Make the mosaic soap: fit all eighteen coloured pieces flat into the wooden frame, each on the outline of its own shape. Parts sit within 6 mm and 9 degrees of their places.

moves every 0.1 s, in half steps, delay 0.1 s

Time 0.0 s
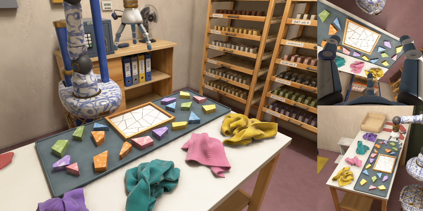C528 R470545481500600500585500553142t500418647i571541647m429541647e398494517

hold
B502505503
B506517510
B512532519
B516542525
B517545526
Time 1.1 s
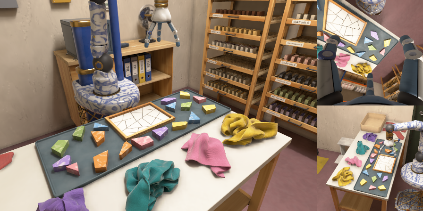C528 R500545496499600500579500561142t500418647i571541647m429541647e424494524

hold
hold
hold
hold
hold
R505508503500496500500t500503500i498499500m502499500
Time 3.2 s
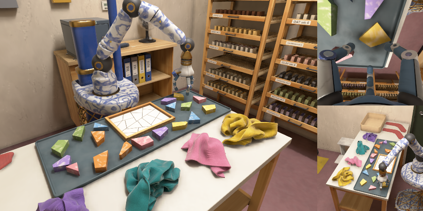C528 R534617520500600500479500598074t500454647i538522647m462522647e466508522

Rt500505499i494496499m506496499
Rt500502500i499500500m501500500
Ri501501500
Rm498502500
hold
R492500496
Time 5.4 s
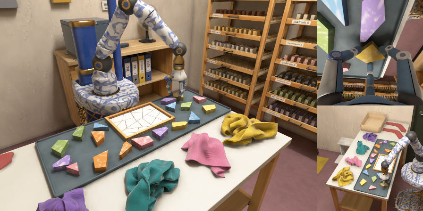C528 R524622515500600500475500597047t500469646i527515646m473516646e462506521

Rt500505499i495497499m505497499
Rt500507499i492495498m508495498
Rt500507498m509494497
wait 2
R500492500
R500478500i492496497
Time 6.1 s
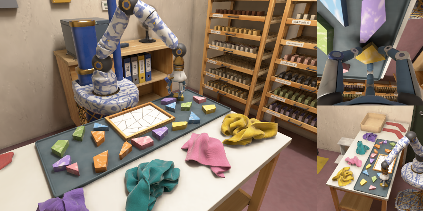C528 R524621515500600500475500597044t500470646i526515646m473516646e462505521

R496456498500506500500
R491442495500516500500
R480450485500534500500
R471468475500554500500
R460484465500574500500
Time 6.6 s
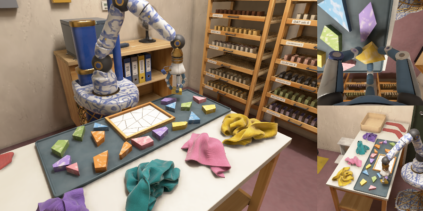C528 R520610512500600500500500600044t500470646i525515646m473516646e453501522

R454494460500588500500
R450500459501594502500
R450500459501594502500i493497498m509495497
R450500459500594500500
R450500459500594500500
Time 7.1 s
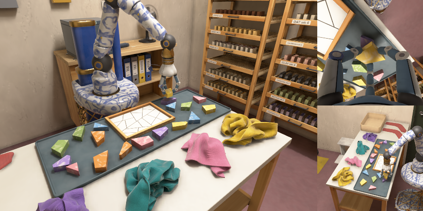C528 R507610501501600500576499565044t500470646i525515646m473516646e444497522

R450500459501596502500
R450498459501594502500
R450500459498594501500
R450500459498596501500
R450500459501596502500
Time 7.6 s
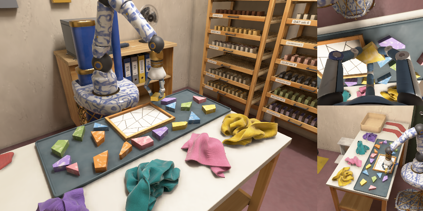C528 R491610489500600500596500471044t500470646i525515646m473516646e437496521

R448498457501594502500
R450498459500594500500
R450500459500594500500
R450500459498594501500
R451500457500594503500
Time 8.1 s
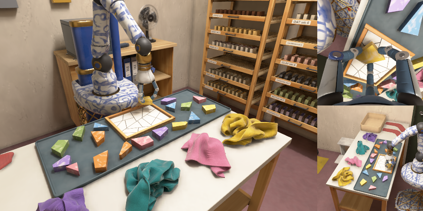C528 R479610478500600500546500411044t500470646i525515646m473516646e431495520

R451500457500594500500
R450500459500594500500
R448502460500594500500
R451508460498590501500
R460512465500576503500
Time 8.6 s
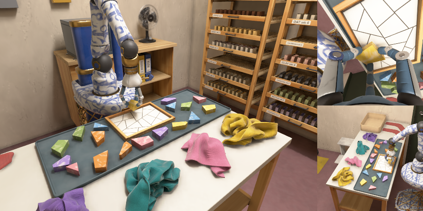C528 R465610467501600500460500408044t500470646i525515646m473516646e429495518

R470512473501562502500
R480508483500540500500e513502497
R488504492498520501500
hold
hold
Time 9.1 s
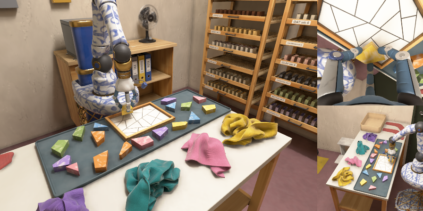C528 R460612463500600500432500427044t500470646i525515646m473516646e432495517

hold
hold
R500500500
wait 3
R501500502
R504500502500498500500
R503502503
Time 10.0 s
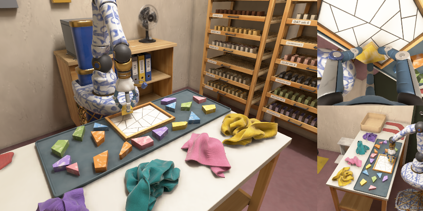C528 R461613463500600500433500426044t500470646i525515646m473516646e432495517

R501504502
R500508500
R500510500
R500510500i493498498
R499510498
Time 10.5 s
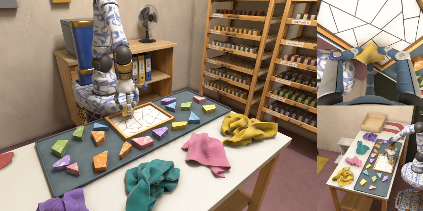C528 R461615463500600500433500426044t500470646i525515646m473516646e434496516

R499510498
R500510500
R498512501
R498512501
R500510500
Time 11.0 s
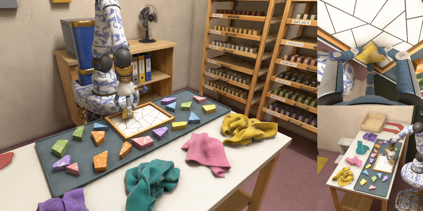C528 R461618463500600500433500426044t500470646i525515646m473516646e437496514

R501508502
R501506502
R500502500
hold
hold
R500500500t500505499i495498499m507496498
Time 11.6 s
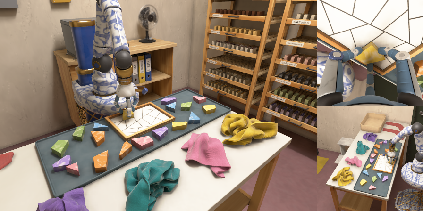C528 R461620464500600500433500426044t500470646i525515646m473516646e438497514

R500502500t500502500i498499500m502499500
Rt500499500i501500500m499500500
Rt500498500i501501500m499500500
R500494500t500498500i502501500m498501500
R500486500t500498500i502501500m498501500
R501474502t500496500i503502500m497502500
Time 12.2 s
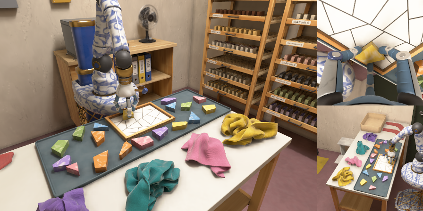C528 R461618464500600500433500426050t500468647i528517647m471517647e437496514

R507466505500498500500t500496500i503502500m498501500
R525470511500496500500t500497500i503501500
R546480521500494500500
R576492535500490500500t500499500
R601498546500486500500
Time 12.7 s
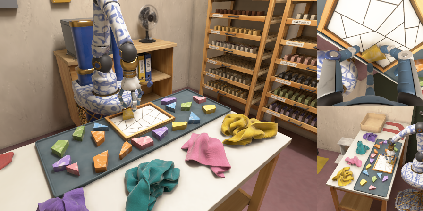C528 R474612469500600500438499422056t500464647i531518647m469518647e434495518

R613500551502484499500
R619500555502484499500
R620498553502484499500
R622498555500482497500e566522520
R620500553500482497500e568526522
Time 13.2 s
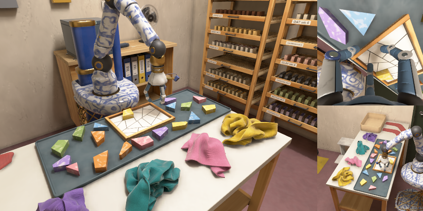C528 R506612484499600500451499413057t500463647i531518647m469518647e451500521

R623500556500484497500
R622500555502484499500
R622502555502484499500
R620506553500484497500
R613510551500484497500
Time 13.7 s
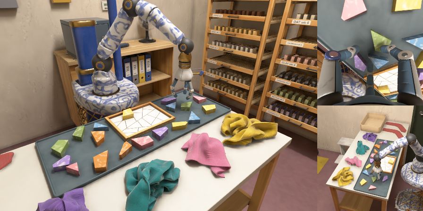C528 R538613499499600500465500406057t500463647i531518647m469518647e470510525

R600516544500486497500
R578518534500488497500
R549514521500492497500
R526508509
hold
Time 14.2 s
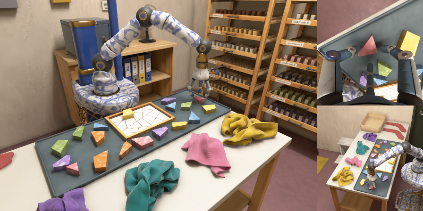C528 R554616505500600500472500404057t500463647i531518647m469518647e482521527

hold
R500500500
hold
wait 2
R500510500t500503500i497499500m502498500
R500522500t500509500i492496500m507496500
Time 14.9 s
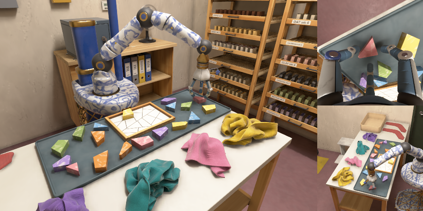C528 R554617505500600500472500404056t500464647i531518647m469518647e482521527

R502526499t500512500i489494500m510494500
R502522499t500502499i498498499m503499499
R500514500t500505498i493496497m507496497
R500506500t500504500i497498500m503498500
Rt500502500i497498500m502499500
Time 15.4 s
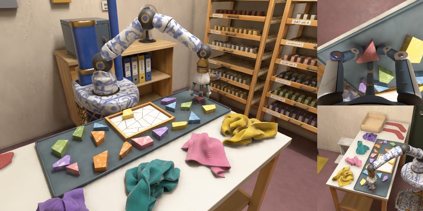C528 R554622505500600500472500404036t500473646i522513645m477513645e484523527

Rt500504499i495497499m505497499
Rt500505498i493496497m507496497
Rt500506498i492496497m508495497
Ri493496497
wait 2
R500490500
R497478500
R492456496500498500500
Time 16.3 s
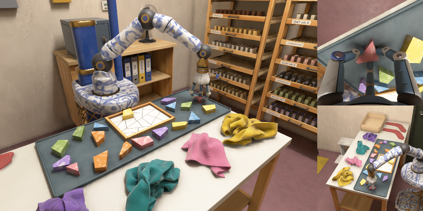C528 R554620505500600500472500404033t500475646i520512646m479512646e483522527

R481440493500492500500
R457448486500484500500
R433468476500476500500
R409486466500466503500
R394496461500460503500
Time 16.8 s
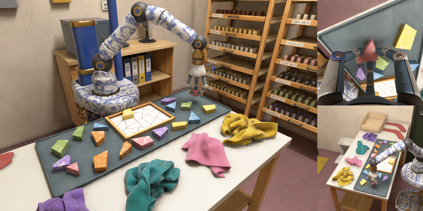C528 R540610500501600500490500401033t500475646i521512646m479512646e470511525

R389500460500458500500
R386500460498458501500
R384500459500458503500
R386500457500458503500
R386500457500456503500
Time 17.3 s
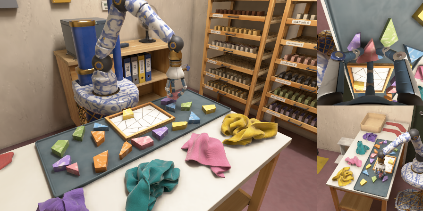C528 R509610489501600500529500404033t500475646i520512646m479512646e449499520

R386500457500456503500
R386504457500458503500
R390508459500460503500
R405512465500466503500
R427512472498472501500
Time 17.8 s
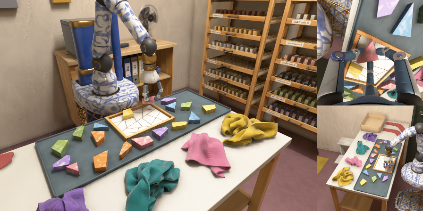C528 R480611479501600500562500422033t500475646i520512646m479512646e432495519

R453510482498482501500
R477504491500490503500
R490502498
hold
R500500500
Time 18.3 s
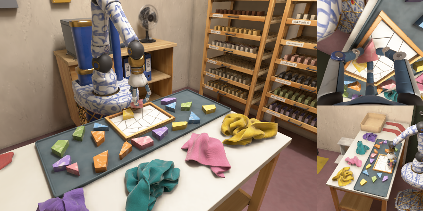C528 R473613477500600500570500428033t500475646i520512646m479512646e430495519

hold
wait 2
R500500500
R499504498
R499508498
R500510500
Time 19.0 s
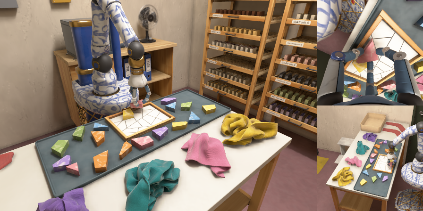C528 R473614476499600500569500428033t500475646i520512646m479512646e431495518

R500510500
R497510500
R496510498
R497510500
R500510500
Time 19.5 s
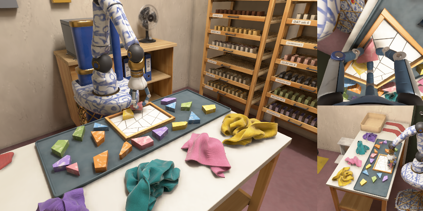C528 R472617476500600500569500428033t500475646i520512646m479512646e433495517

R498510501
R498510501
R498510501
R500510500
hold
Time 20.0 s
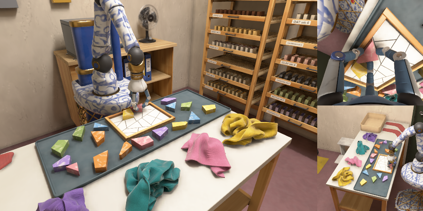C528 R472620477499600500569500428033t500475646i520512646m479512646e435496516

hold
hold
R500500500t500503499i496497499m504497499
R500502500t500501500i499500500m501500500
Rt500499500i501500500m499500500
R500500500t500498500i501501500m499501500
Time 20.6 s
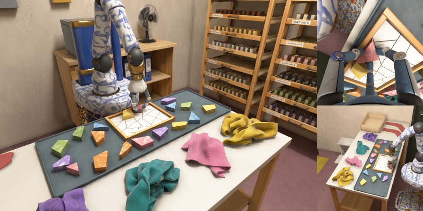C528 R472620477500600500569500428035t500474646i522513646m478513646e436496516

R500494500t500498500i502501500m498501500
R500486500t500497500i502501500m498501500
R501474502500502500500t500493500i507504500m493504500
R505464503500506500500t500488500i512507500m489506500
R516470513500518500500
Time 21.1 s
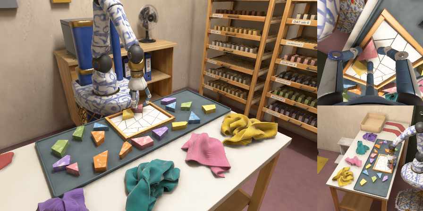C528 R473614477500600500567500425055t500463646i530518646m469518646e431495518

R531482524500532500500t500494500i507504500m493504500
R552492537500552500500
R567498549502568499500t500499500
R576500554502576499500
R579500557502580499500
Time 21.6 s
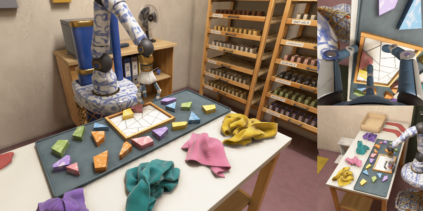C528 R487612487499600500523500403065t500460646i535520646m465520646e436495520

R580506558502582499500e547510516
R575512555502580499500
R567516549500568497500
R552516537500554497500
R531512524502536499500
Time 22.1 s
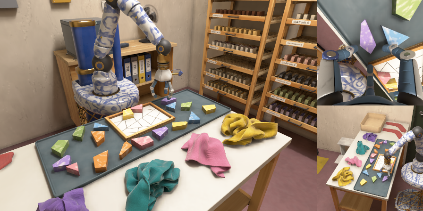C528 R507616501500600500455500411065t500459646i535520646m465521646e449499524

R515506511500518500500
R505502503
hold
hold
hold
hold
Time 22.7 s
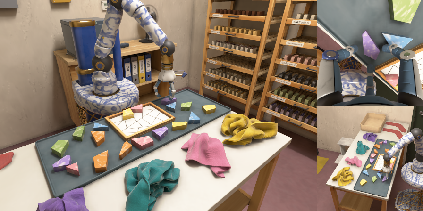C528 R508616502500600500451500413065t500459646i535520646m465521646e451500524

R500512500t500505500i496497500m504497500
R499522498t500511500i491495500m509495500
R500524497t500512500i490494500m510494500
R500522500t500501500i499500500m501500500
R500514500t500504499i495497499m505497499
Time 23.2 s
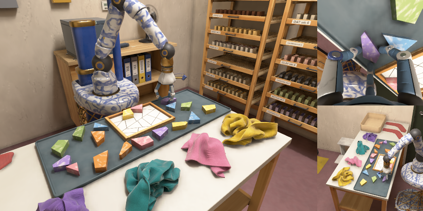C528 R508621502500600500451500413046t500470646i527515646m473516646e454501524

R500506500t500506498i492495498m508495498
Rt500508498i491494497m509495497
Rm507496498
hold
Ri493496498
hold
Rm507497498
R500498500
R500490500
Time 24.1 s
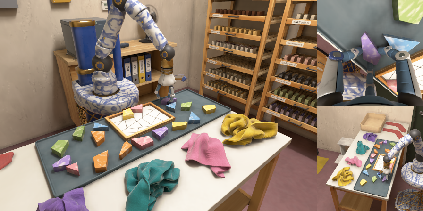C528 R508622502500600500451500413041t500472646i525514646m475514646e455502524

R499478498
R493456495500498500500
R488442486500492500500
R473450468500482500500
R456468448500470500500
